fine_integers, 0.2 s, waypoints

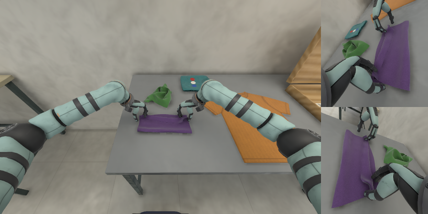R 568 -122 26, -26 0 -97, 67 72 -18, 36, tips 13 15 104, 18 63 106, 3 63 106. L 566 101 26, -25 0 -97, -71 68 18, 36, tips 13 -15 105, 17 -63 105, 3 -64 105. Base. Head 0 35. Camera 185 0 506, 69 0 -73, 0 -100 0
56782,-12244,2596,-10771,-26918,1441,3568,1292,1520,10449,1787,6348,10557,337,6348,10555,56613,10128,2645,11674,-26596,-1485,3587,1295,-1486,10453,1737,-6307,10493,324,-6359,10479,0,0,0,6,6121

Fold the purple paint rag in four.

56800,-12347,3228,-10770,-26917,1440,2616,1292,2520,10349,1787,5748,10457,337,6048,10455,56731,10223,3278,11674,-26596,-1485,2710,1295,-1986,10453,1737,-5907,10493,324,-5959,10479,0,13,2,31,6122
